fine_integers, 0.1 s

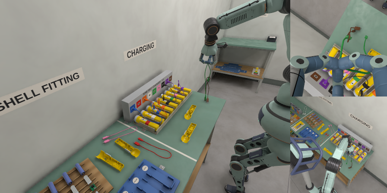R 438 66 314, 1 -38 -93, -1 93 -38, 0, tips 0 -5 133, 7 3 131, -7 2 131. Base. Camera 194 1087 679, 52 -67 -53, -81 -59 -4
43811,6597,31439,-183,30763,-6002,0,0,-548,13286,714,324,13128,-708,243,13143,0,0,0

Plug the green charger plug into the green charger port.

44171,6084,31539,3347,31014,-6061,0,0,328,12485,-456,-217,12242,594,-374,12115,-5,12,0
